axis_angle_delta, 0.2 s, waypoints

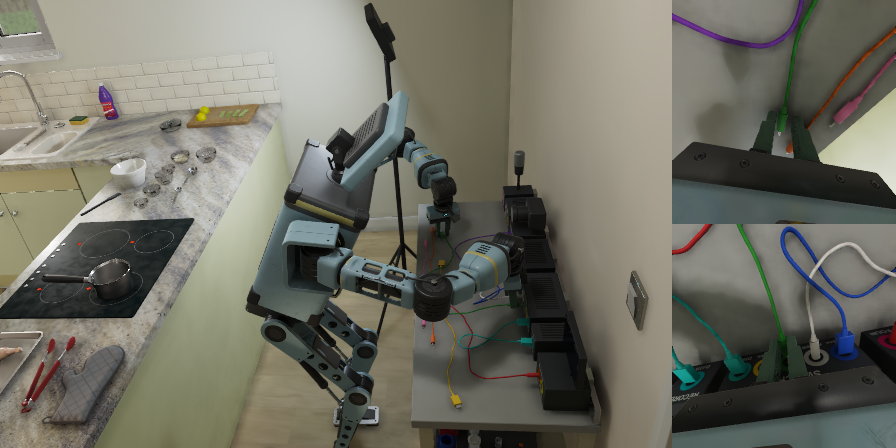R 606 -138 48, 11 0 -99, 0 100 0, 11. L 402 293 18, -5 13 -99, -96 -27 1, 23. Base. Camera 413 -1520 1239, -19 83 -53, 98 14 -13

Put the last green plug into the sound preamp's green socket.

right position: 2.3 0.0 -0.1; rotation: -0.23 -0.96 -0.14 1.5; gripper: 0.0
left position: 0.2 -0.1 -0.1; rotation: -0.94 0.33 -0.10 0.1; gripper: 0.0
base: 0.0 0.0 0.0
